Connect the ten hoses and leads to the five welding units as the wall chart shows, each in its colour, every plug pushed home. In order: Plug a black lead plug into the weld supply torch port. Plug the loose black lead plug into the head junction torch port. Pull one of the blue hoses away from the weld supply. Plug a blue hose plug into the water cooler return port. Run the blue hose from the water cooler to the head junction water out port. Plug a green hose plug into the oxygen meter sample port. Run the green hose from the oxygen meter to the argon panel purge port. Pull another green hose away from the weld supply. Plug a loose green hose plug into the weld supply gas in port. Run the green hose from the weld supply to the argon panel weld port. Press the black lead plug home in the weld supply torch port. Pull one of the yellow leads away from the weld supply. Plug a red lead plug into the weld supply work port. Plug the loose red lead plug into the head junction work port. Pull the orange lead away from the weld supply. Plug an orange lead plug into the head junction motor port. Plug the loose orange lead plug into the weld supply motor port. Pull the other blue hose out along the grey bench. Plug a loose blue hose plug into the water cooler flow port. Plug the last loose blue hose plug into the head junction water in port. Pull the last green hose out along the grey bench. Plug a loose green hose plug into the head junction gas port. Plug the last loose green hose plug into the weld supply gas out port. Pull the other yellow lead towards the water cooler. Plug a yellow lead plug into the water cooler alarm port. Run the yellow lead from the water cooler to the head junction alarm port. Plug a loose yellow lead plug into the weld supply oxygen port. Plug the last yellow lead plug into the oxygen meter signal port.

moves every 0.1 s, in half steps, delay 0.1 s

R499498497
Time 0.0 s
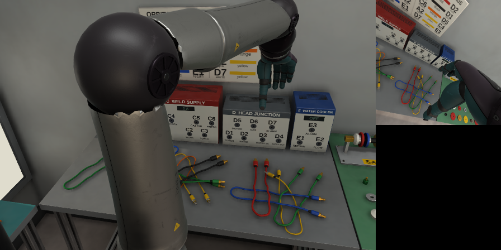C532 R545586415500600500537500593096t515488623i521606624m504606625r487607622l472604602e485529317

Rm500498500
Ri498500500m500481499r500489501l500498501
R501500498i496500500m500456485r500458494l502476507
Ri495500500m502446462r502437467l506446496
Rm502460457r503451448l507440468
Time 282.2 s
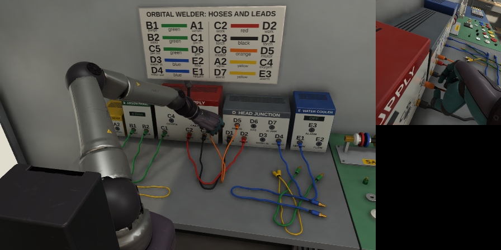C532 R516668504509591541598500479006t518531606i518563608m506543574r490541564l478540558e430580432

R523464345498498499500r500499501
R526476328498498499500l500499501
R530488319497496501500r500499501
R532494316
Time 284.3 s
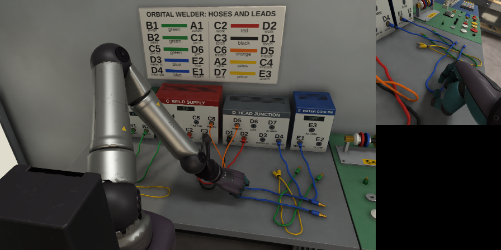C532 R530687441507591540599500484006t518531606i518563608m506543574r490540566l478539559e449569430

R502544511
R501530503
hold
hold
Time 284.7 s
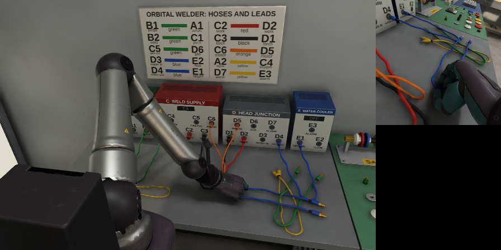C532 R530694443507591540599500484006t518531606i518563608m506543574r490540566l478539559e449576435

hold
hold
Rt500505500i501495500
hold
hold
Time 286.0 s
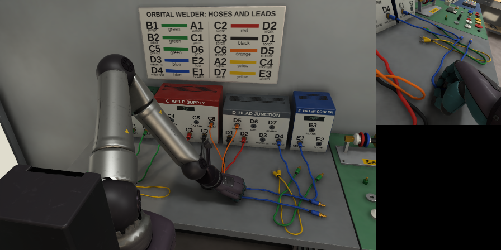C532 R530694443507591540599500484000t518534606i519552608m506543574r490540566l478539559e450577435

Rt500501500i500499499
Rt500505498i500496497m500500498r500500498l501501498
Rt500508497i501493496m501500497r500500497
R499498497m501500497r500500497l501500497
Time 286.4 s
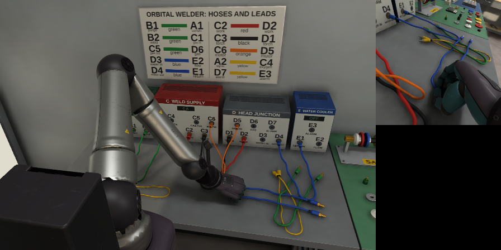C532 R530694443507591541599500484000t518535606i519551607m506543574r490540566l479539559e450576435

R499490497t500508497m500500497r500500497l500500498
R499478497i502492495m500500497r500500497l500500498
R501460498t500507497m500500497r500500497l500500498
R501448498t500505498i501495497m500500497r500500497l501501498
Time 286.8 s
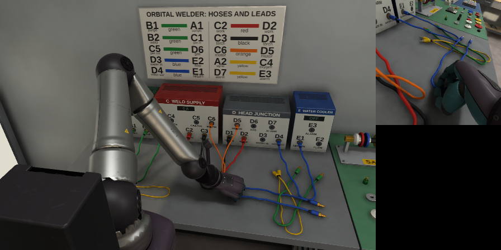C532 R530693443507591540599500484000t518535606i519551608m507543569r490540562l479540556e449575434

R501444498t500504498m500500497l500501498
R499454497m500500497r500501498l500501498
R501470498m500501498
Rr499502499
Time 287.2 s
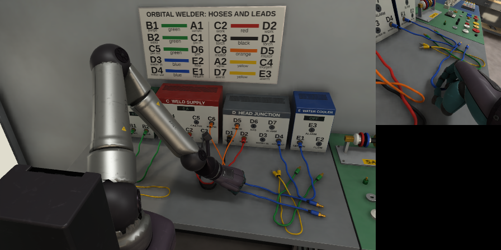C532 R530685443507591540599500484000t518535606i519551608m507544566r490540559l479541553e448567429

R501494498
hold
Rm500500501
hold
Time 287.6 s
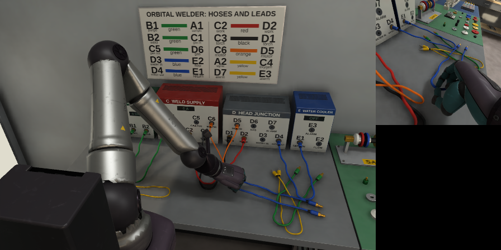C532 R530683443507591540599500484000t518535606i519551608m507544565r490542558l479541552e448566428

R489498498t500506497i501494496m499500500
R467500495m500500499r500501499l500501499e455508499
R441500495m500501498e424510496
R419500492r500501498e401512487
R406500491l500500499e391510476
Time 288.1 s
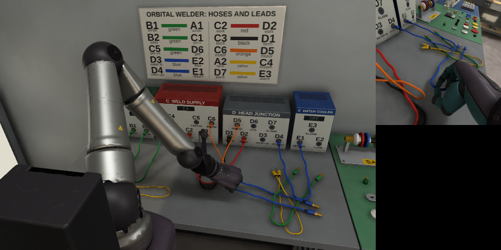C532 R526683443506591540599500484000t518535606i519551608m507545564r490543557l478542552e443566428

R400500489i501493496m500500499e383510466
R398500488e381512455
R397500490e378514446
R402500489t500507497e386514440
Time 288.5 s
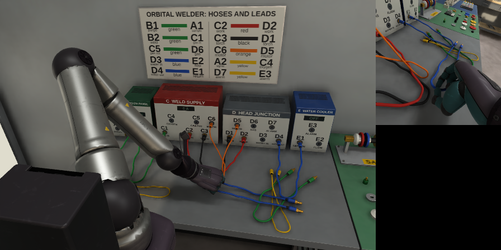C532 R510683442507591540599500484000t518535606i519550608m507545563r490543556l478542551e425568423

R416498490e398514440
R442486493e431500445
R478464497500500500500e469476453
R511432502e505444453
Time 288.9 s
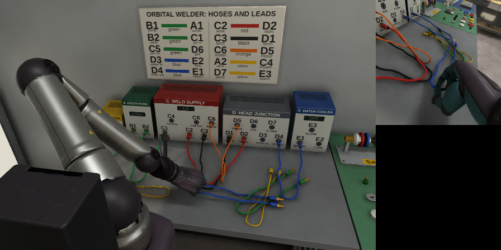C532 R496683440507591540599500484000t518535607i519550608m507545563r490543556l478542551e408570414

R534400506
R549378509
R558368510i502492495
R566366509t501509496i502491494
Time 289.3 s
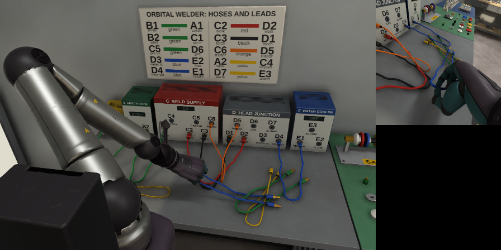C532 R499669441507591540599500484000t518535607i519550609m507545563r490543556l478542551e411559405

R570366510t501510495i502490493
R573368512t501512494i503489492
R576374512t501513493i503488491
R576386512t501514492i503487490
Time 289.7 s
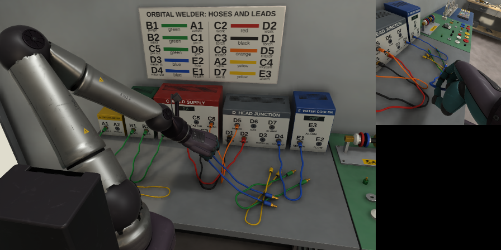C532 R509648444506591540599500484000t518535607i519550608m507545563r490543556l478542551e419546392

R576398512
R576408512t501513493i503488491
R573416512t501511494i503489492
R572420511t501513493i503488491
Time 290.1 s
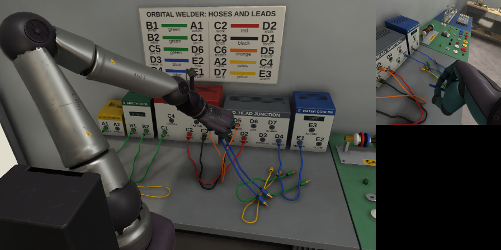C532 R521631446506591540599500484000t518536607i519550608m507545563r490543556l478542551e427539386

R569420512t501514492i503487490
R564418511
R558414510
R546414506
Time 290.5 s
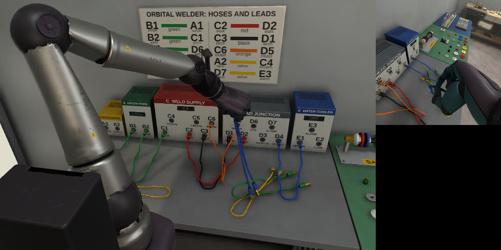C532 R532618449507591540599500484000t518536607i519550608m507545563r490543556l478542551e435536384

R531414504
R516418501
R508426498
R504442498
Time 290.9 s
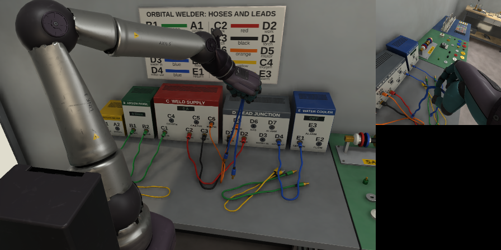C532 R538605450507591540599500483000t518536607i519550608m507545563r490543556l478542551e439534380

hold
hold
R501494498t501512494i503488492
Rt501508496i502492494
